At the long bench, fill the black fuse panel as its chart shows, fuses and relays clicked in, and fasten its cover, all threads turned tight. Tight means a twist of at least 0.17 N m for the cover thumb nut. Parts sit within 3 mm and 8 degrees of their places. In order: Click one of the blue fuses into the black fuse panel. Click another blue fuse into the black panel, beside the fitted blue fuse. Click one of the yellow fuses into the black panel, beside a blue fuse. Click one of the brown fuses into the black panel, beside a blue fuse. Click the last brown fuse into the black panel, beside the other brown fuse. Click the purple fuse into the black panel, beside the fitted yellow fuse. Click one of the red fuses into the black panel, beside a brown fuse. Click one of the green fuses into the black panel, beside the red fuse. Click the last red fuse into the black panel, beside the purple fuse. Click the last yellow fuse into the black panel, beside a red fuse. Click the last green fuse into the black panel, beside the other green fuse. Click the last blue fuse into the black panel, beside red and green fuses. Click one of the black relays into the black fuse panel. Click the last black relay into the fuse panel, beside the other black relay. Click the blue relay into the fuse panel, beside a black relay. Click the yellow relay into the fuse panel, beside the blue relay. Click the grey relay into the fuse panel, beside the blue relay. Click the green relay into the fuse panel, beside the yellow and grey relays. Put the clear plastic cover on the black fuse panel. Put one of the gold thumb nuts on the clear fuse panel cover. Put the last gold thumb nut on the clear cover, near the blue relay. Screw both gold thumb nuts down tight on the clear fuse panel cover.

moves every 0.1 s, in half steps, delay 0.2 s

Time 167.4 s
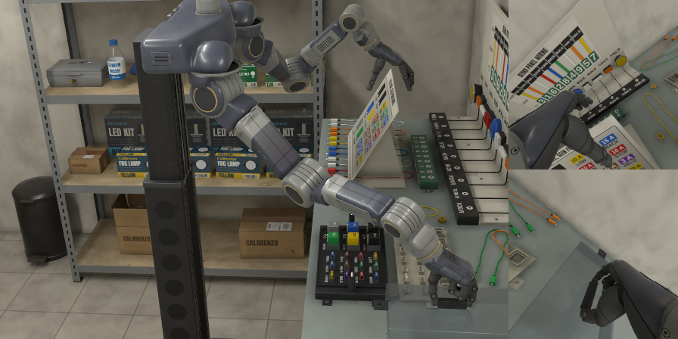C525 R595731558500600500599500486036t515512624i515581625m506545563r490542556l478542551e521687620 L595679756500600500401500514096t515512623i521394624m504394625r487393622l472396602e524679797

R464490571500536500500
R464496571502536500500
R462498569502536502500
R462500569500536502500
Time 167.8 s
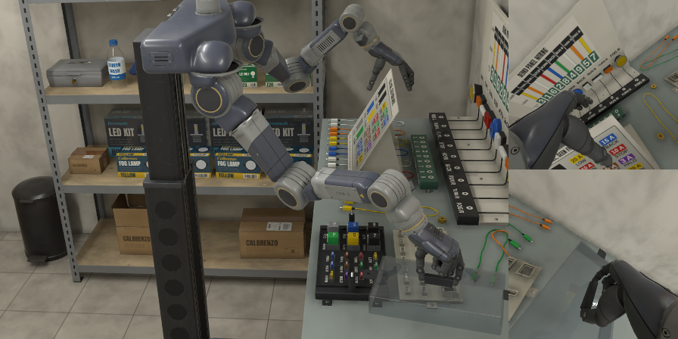C525 R589723571500600499593499462036t515512624i515581625m506545563r490542556l478542551e515696633 L595679756499600500401499514096t515512623i521394624m504394625r487393622l472396602e524679797

R464500569500536500500
R464500569500536500500
R462500569500534502500
R462498569500534502500
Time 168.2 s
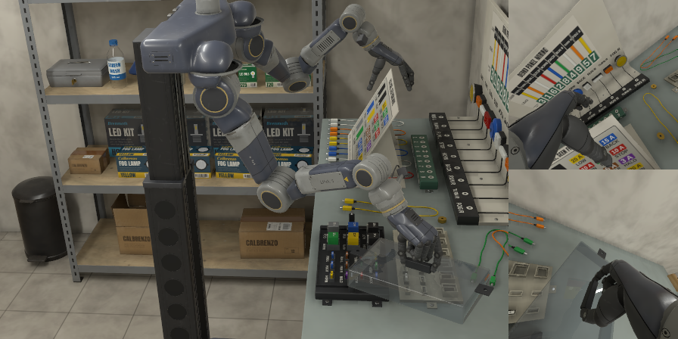C525 R581723586501600500579499439036t515512624i515581625m506545563r490542556l478542551e505704645 L595679756499600500401499514096t515512623i521394624m504394625r487393622l472396602e524679797

R464498569500536500500
R464500569500536500500
R464500569502536502500
R464500569502536502500
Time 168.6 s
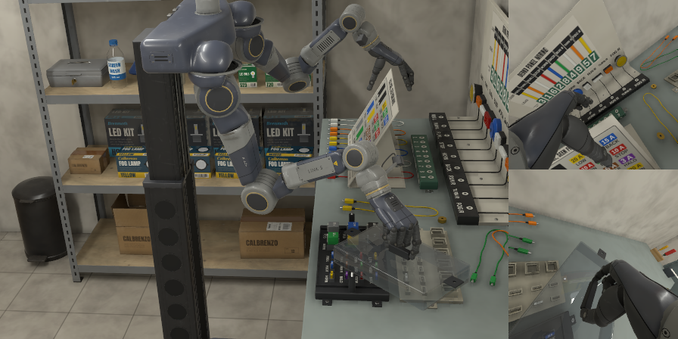C525 R574723601501600499560499420036t515512624i515581625m506545563r490542556l478542551e494708651 L595679756499600500401499514096t515512623i521394624m504394625r487393622l472396602e524679797

R464500569500536502500
R462500569500534502500
R462498569500534502500t503524496r500501500
R462498569500536502500
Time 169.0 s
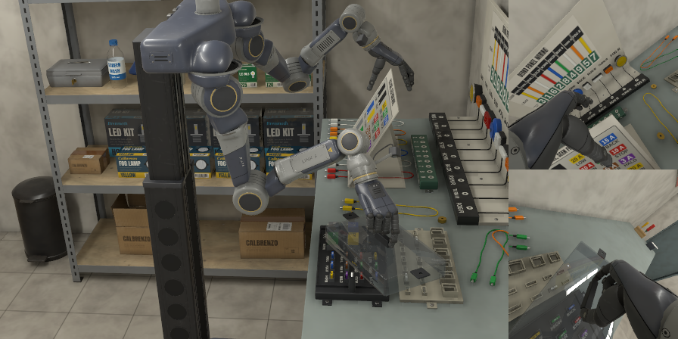C525 R566723616501600500537499407036t515512624i515581625m506545563r490542556l478542551e488710654 L595679756499600500401499514096t515512623i521394624m504394625r487393622l472396602e524679797

R464500569502536502500
R466504567502534502500e503494526
R470506561500532502500e501492536
R472512553500528502500e496488554
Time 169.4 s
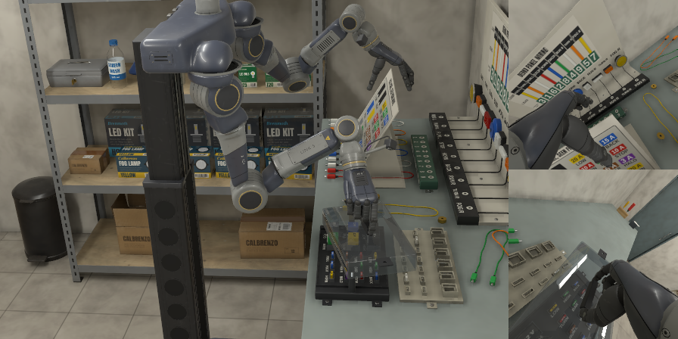C525 R559723632501600500511500401036t516512624i515581625m506545563r490543556l478542551e486710656 L595679756499600500401500514096t515512623i521394624m504394625r487393622l472396602e524679797

R477528539500520502500e486490547
R485542525502512502500e483496527
R492542508
R496532500500502500500
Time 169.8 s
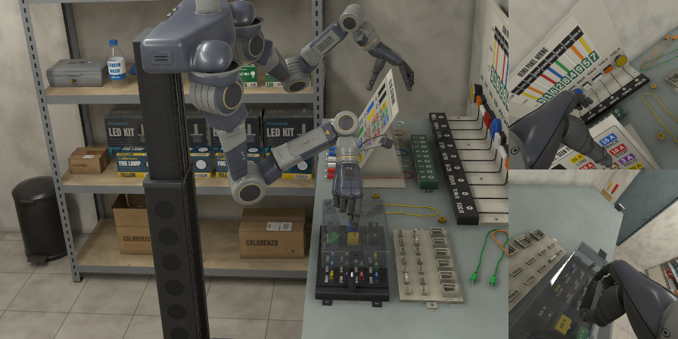C525 R553727643501600499491499400036t516512624i515581625m506545563r490543556l478542551e484708665 L595679757499600500401499514096t515512623i521394624m504394625r487393622l472396602e524679797

R498520496
R498512498
hold
hold
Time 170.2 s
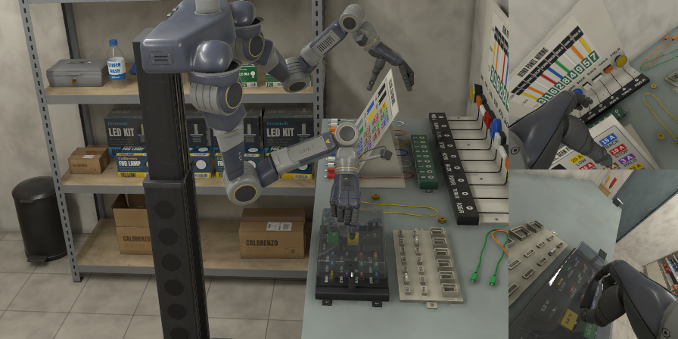C525 R552734644500600499488499401036t516512624i515581625m506545563r490543556l478542551e481708665 L595679756499600500401500514096t515512623i521394624m504394625r487393622l472396602e524679797

hold
hold
Rt500524496
hold
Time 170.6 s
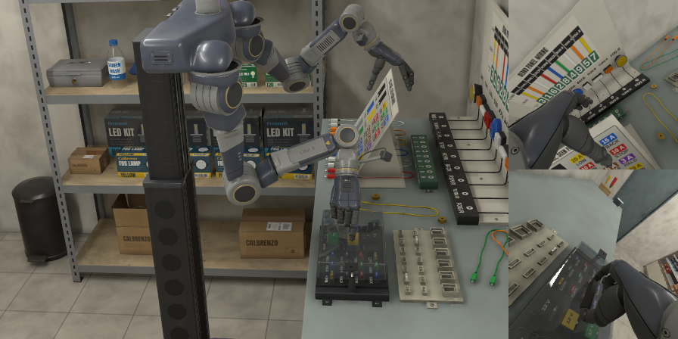C525 R552735645500600500488500401036t516512624i515581625m506545563r490543556l478542551e481709664 L595679757500600500401500514096t515512623i521394624m504394625r487393622l472396602e524679797

R498498496
hold
hold
hold
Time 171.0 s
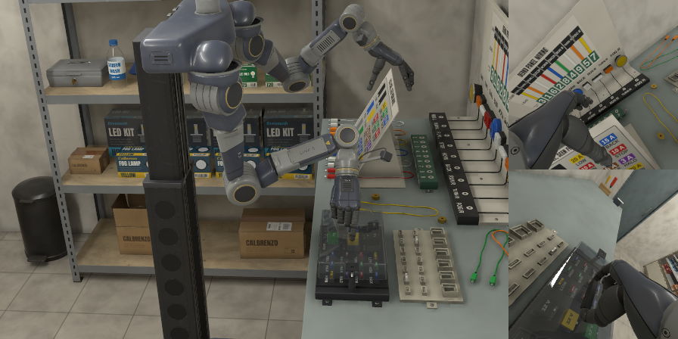C525 R553735644500600500488500401036t515512624i515581625m506545563r490543556l478542551e481709664 L595679756499600500401500514096t515512623i521394624m504394625r487393622l472396602e524679797

R496498498
R496500496
R496506496
R498510498
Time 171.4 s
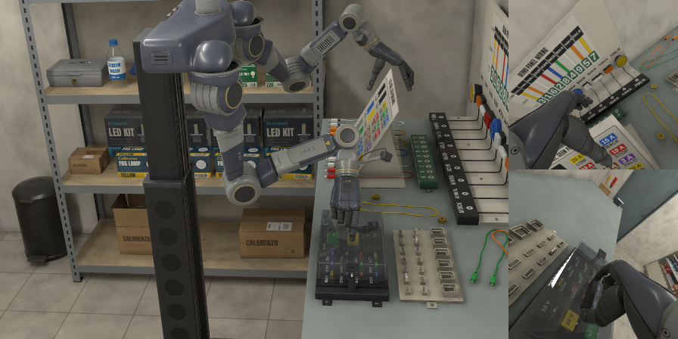C525 R552735644500600500488500401036t515512624i515581625m506545563r490543556l478542551e481709664 L595679756499600500401500514096t515512623i521394624m504394625r487393622l472396602e524679797

R498510500
R498508500
R498510498
R498510498
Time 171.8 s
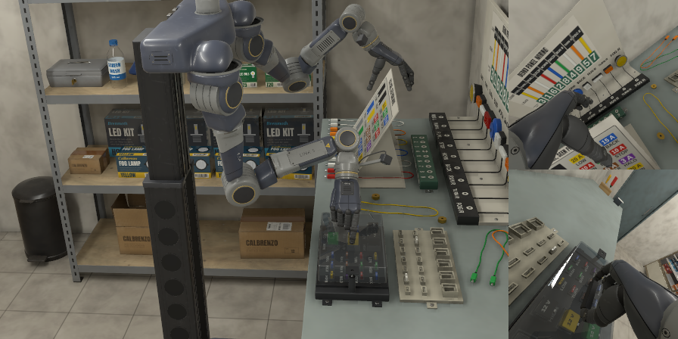C525 R552737644500600500488500401036t515512624i515581625m506545563r490543556l478542551e480709664 L595679756499600500401500514096t515512623i521394624m504394625r487393622l472396602e524679797

R496510498
R496508498
R498506498
R498508498
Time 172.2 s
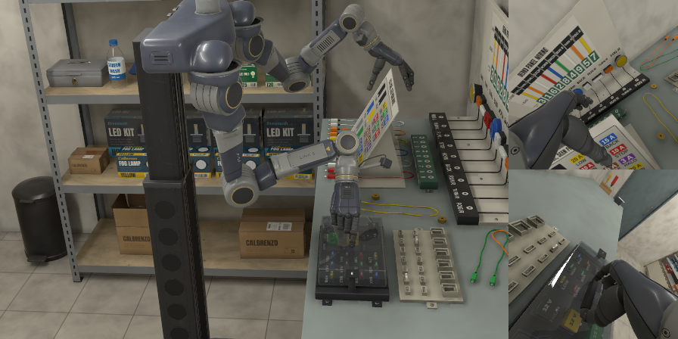C525 R552740644500600500488500401036t515512624i515581625m506545563r490543556l478542551e480709663 L595679756499600500401500514096t515512623i521394624m504394625r487393622l472396602e524679797

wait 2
Rt501512499i501488499
R498502498t500501500i500500501
R498500498t500498500i500502500
R498498498t500497500i500503500
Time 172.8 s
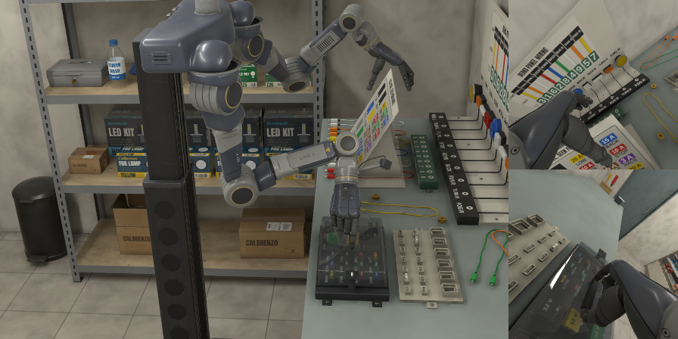C525 R552741644500600500488500401038t514511624i515582626m506545563r490543556l478542551e480709663 L595679757500600500401500514096t515512623i521394624m504394625r487393622l472396602e524679797

R498492498t500497500i500503500
R496484498t500493500i500507500m500499503r500499502l500499501
R496476498t501493500i500507500m500499507r500499504l500500503
R496468496m500499509l500499504
R490460486r500499507l501497504
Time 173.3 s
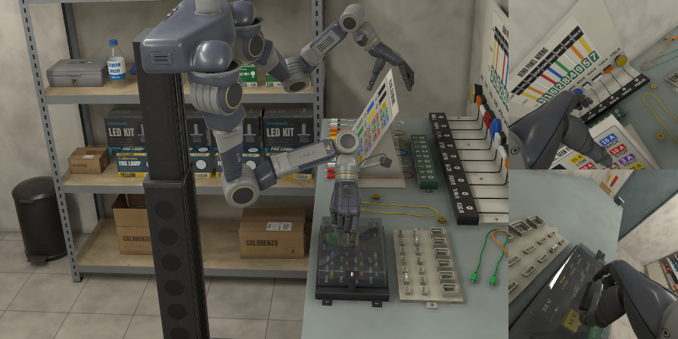C525 R552738644500600500488500401045t514506624i515588626m506544564r490542557l478541552e480709663 L595679756499600500401500514096t515512623i521394624m504394625r487393622l472396602e524679797

R477454473m500500505r500499505l501498504
R460462449r500499505l501499504
R446476430m500500502
R437484418500496500500
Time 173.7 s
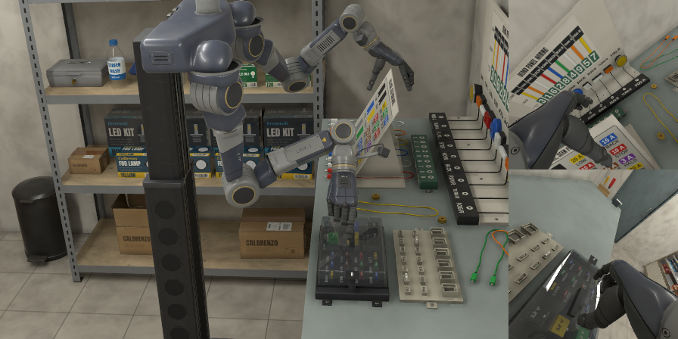C525 R549730640500600500488500401051t515502624i515591626m506543573r490541564l479539557e480709663 L595679757499600500401500514096t515512623i521394624m504394625r487393622l472396602e524679797

R435484416500488500500l500500501
R435484416500484502500
R435486416500482502500
R435486416500480500500e419484407
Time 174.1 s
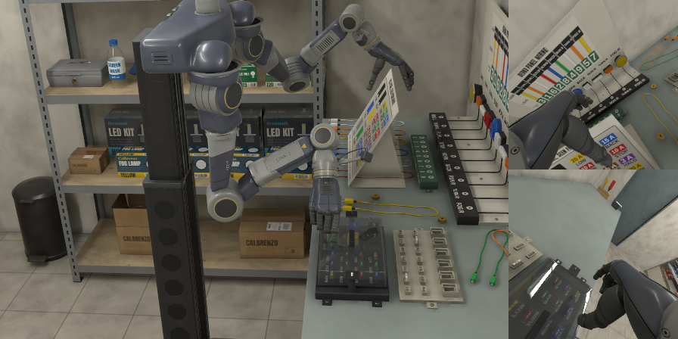C525 R536726623500600500494500400051t515502624i515591626m506543574r490540566l479539559e470712649 L595679756499600500401500514096t515512623i521394624m504394625r487393622l472396602e524679797

R435484416500480500500e411472411
R435484416500480500500
R435486416500482500500
R435484420500482500500e401448469
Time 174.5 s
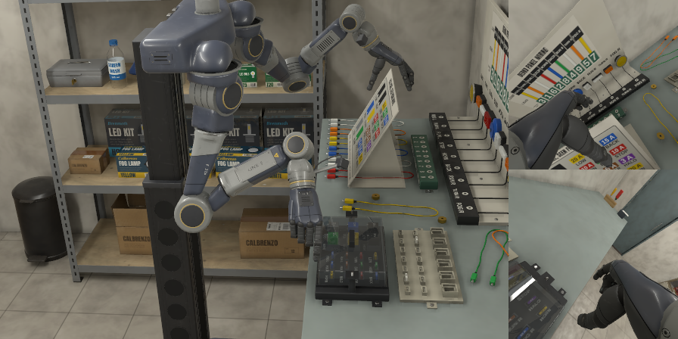C525 R523723605500600500509500400051t515502624i515591626m506543574r490540566l479539559e453708630 L595679756499600500401500514096t515512623i521394624m504394625r487393622l472396602e524679797

R435484420500480500500e403442485
R435484418500480500500e412442501
R435486418500482500500e422446509
R435486418500482498500e432444510
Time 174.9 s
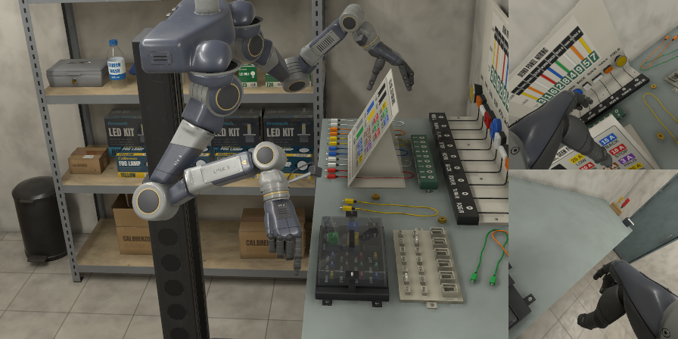C525 R509720587499600500523500403051t515502624i515591626m506543574r490540566l479539559e431697623 L595679756500600500401500514096t515512623i521394624m504394625r487393622l472396602e524679797

R435486420500480498500
R437484420500480500500e461462515
R439486422500482500500e487492520
R448488434500482498500e499506516
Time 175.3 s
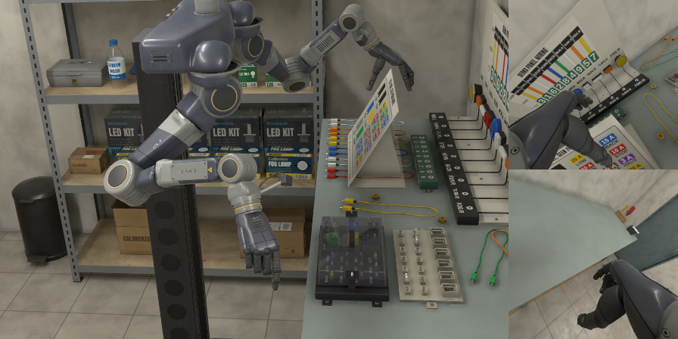C525 R495716569500600500537500407051t515502624i515591626m506543574r490540566l479539559e416685625 L595679756500600500401500514096t515512623i521394624m504394625r487393622l472396602e524679797

R456490447500480498500e502506508
R467492461498480500500e504506502
R477494475498482500500e500498498
R488498486500488500500e498496496
